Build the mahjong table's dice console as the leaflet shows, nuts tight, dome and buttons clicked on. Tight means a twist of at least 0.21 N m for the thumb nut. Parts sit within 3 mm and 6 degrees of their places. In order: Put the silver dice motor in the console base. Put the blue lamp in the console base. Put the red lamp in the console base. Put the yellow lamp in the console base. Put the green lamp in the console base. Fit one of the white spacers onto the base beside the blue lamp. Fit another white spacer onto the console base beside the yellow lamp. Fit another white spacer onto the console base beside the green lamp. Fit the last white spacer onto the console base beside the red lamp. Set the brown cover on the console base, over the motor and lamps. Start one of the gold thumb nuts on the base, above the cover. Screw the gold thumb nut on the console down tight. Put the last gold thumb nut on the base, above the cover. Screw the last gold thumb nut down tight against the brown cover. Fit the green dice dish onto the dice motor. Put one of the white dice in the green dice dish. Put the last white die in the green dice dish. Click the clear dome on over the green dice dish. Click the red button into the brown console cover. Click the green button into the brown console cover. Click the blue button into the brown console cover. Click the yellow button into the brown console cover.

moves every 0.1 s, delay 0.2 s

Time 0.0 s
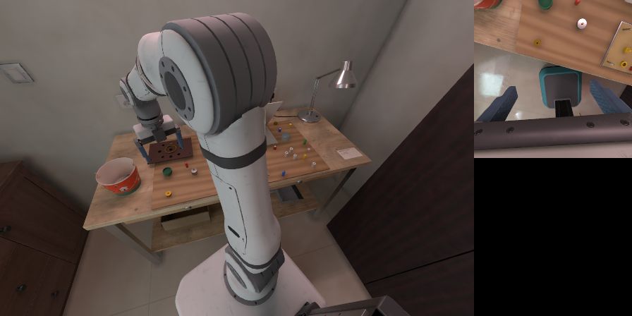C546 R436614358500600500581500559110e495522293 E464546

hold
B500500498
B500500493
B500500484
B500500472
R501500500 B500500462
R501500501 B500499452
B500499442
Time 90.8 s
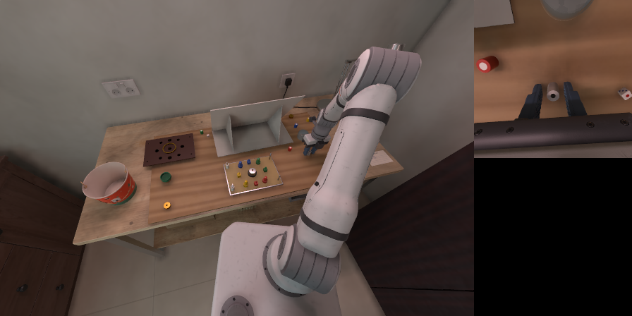C554 R593681382500600500597500523032e570549328 E505554

hold
hold
R499498499
R495488499
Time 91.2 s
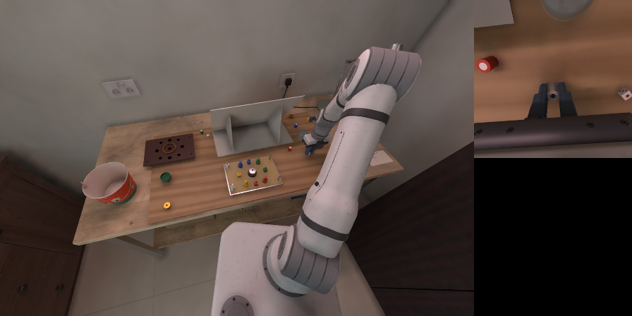C554 R593681382500600500597500523015e570549328 E505554

R489477499
R477470498
R467468497
R461468495
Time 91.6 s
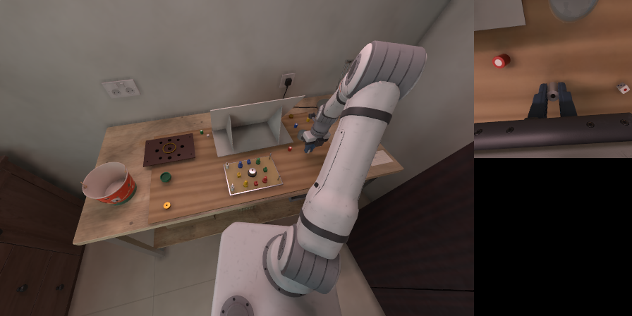C554 R589674382500600500597500523015e567546326 E505554

R459471493
R457479489
R455487487
R453496488
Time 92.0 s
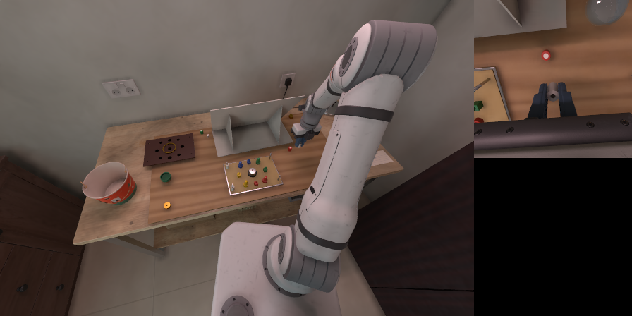C554 R572661379500600500597500523015e557536318 E505554

R452503489
R455506490
R460506492
R473505494
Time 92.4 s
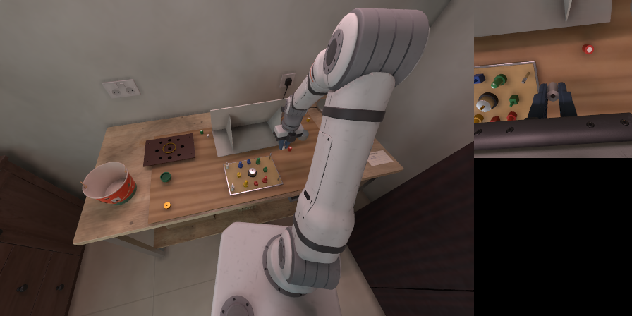C554 R552660374501600500597500523015e546531313 E505554

R485505497
R494505499
R499504500
hold
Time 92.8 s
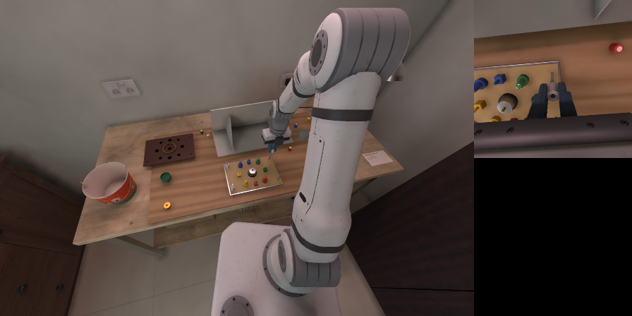C554 R541663372500600500597500523015e541531313 E505554

hold
R500500500
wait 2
R500502500
R500505500
R500506500
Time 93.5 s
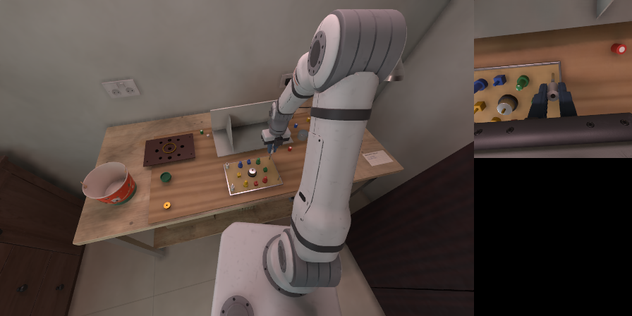C554 R541663372500600500597500523015e541532314 E505554

R500508500
R500515500
R500523500
R500524500
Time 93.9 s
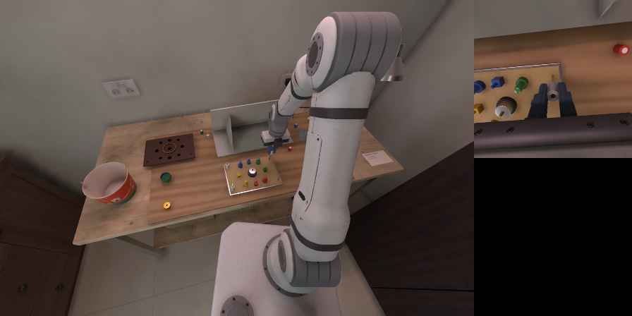C554 R541666372500600500597500523015e541533316 E505554

R500520500
R500514499
R500509500
R500504500
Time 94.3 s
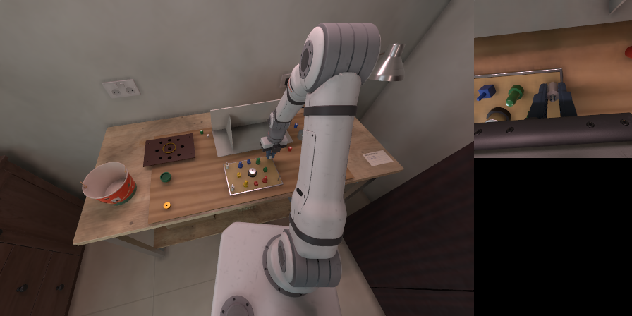C554 R541676372500600499597500523015e541538322 E505554

hold
hold
R500501500500500500517
hold
hold
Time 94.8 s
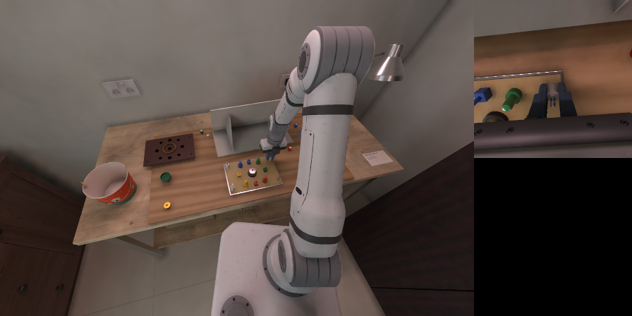C554 R541678372500600499597500523015e541539324 E505554

hold
hold
hold
R500492500
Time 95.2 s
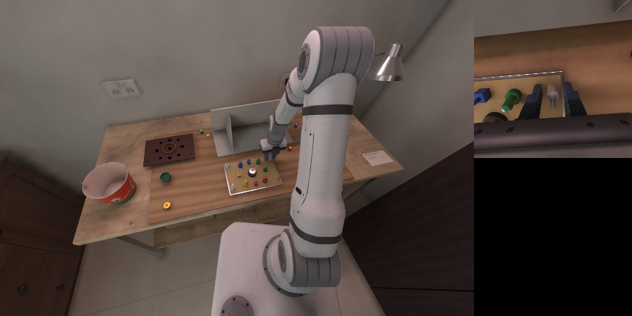C554 R541678372500600499597500523032e541539324 E505554

R500477500
R501461499
R504451499
R510448498
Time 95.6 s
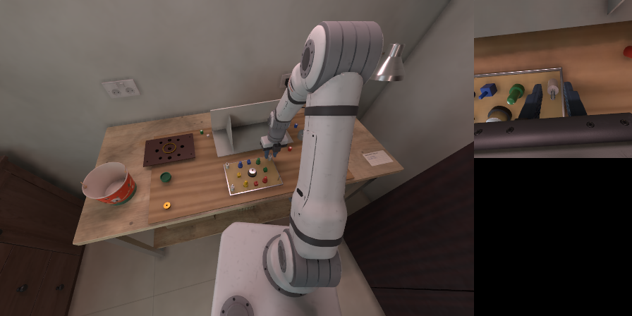C554 R541672372500600500597500523032e541537321 E505554

R518450495
R529461492
R541476489
R548492487
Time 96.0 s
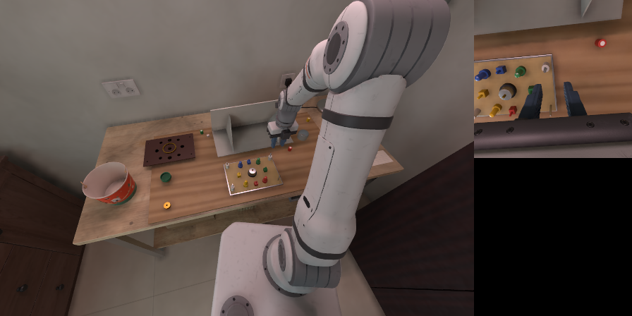C554 R547650371500600500597500523032e542527305 E505554

R550505485
R550512483
R550514482
R550515482
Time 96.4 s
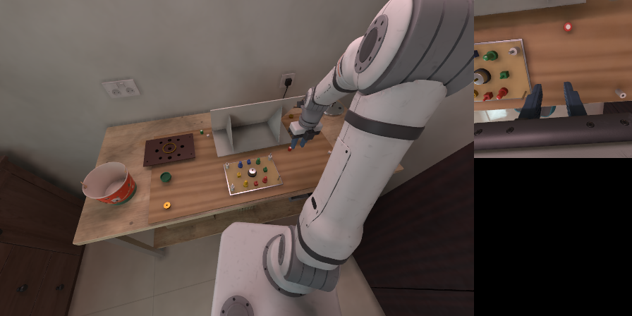C554 R568648364499600500597501523032e550524299 E505554

R549518482
R548521485
R548524488
R548527490
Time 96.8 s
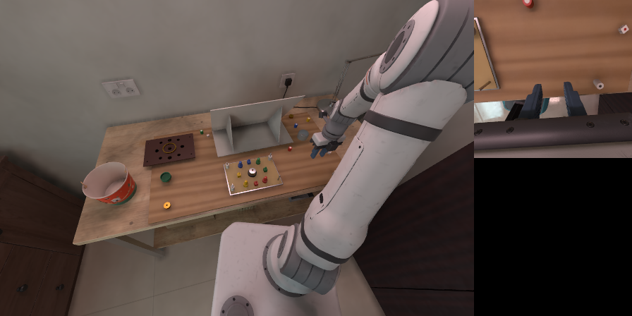C554 R589655357499600500597501523032e560526300 E505554

R547528491
R541525493
R531519496
R519512498
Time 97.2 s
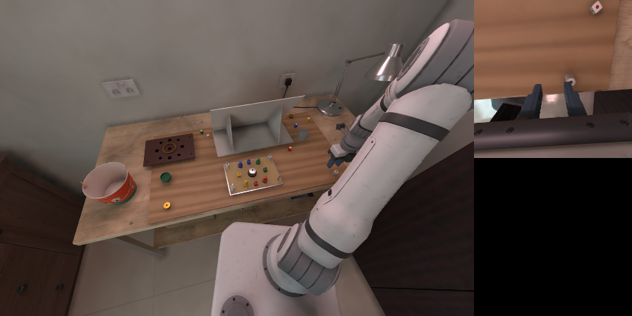C554 R610666352499600499597501523032e573533305 E505554

hold
R501501500
hold
hold
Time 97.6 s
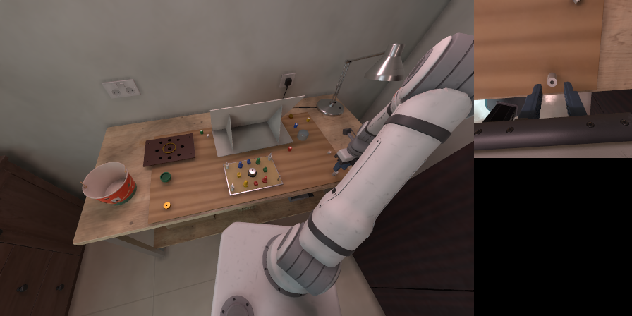C554 R616670351500600500597500523032e580538308 E505554

R499511500
R498522500
R499525500
R500520500
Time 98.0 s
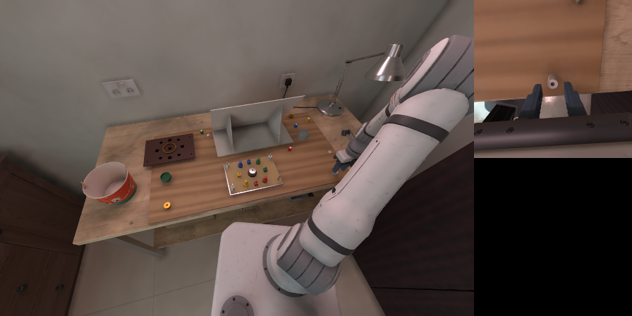C554 R616672351500600500597500523032e581539309 E505554

R500511499
hold
hold
hold
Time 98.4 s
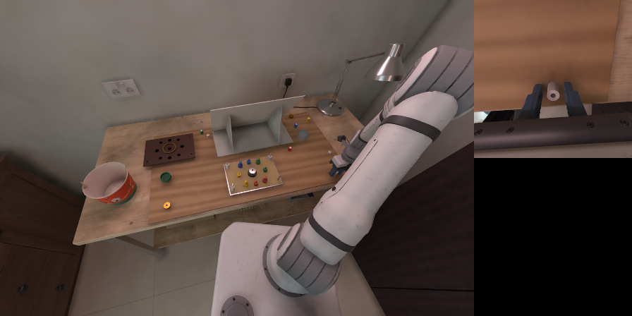C554 R616681351500600499597500523032e584543313 E505554

hold
R500500500500500500468
hold
hold
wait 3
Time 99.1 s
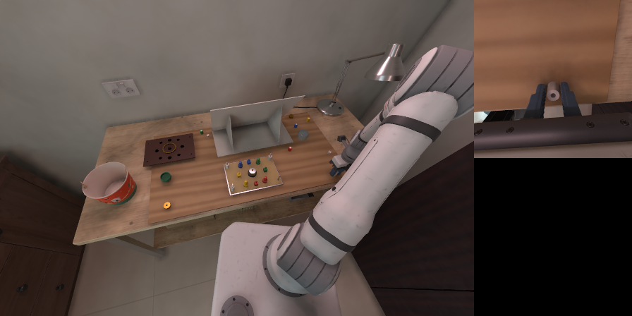C554 R616681351500600500597500523018e584543313 E505554

R499499500
R497494500
R492488499
R478480497
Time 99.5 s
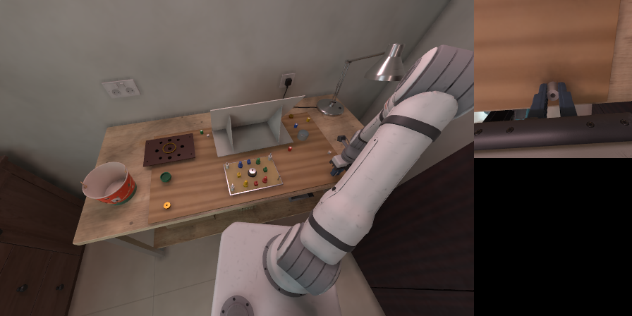C554 R616681351500600499597500523015e584543313 E505554

R465473495
R458469493
R456468493
R454470494
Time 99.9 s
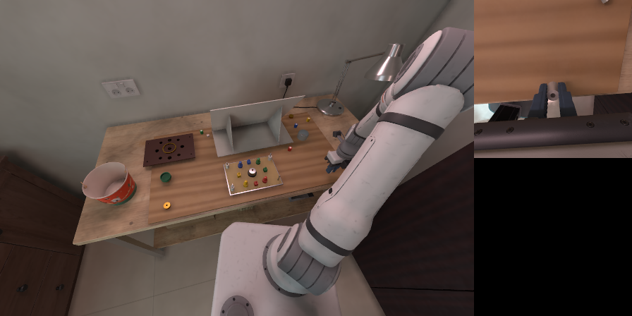C554 R605671350500600500597500523015e576536308 E505554

R452474495
R449482494
R447490494
R446499494
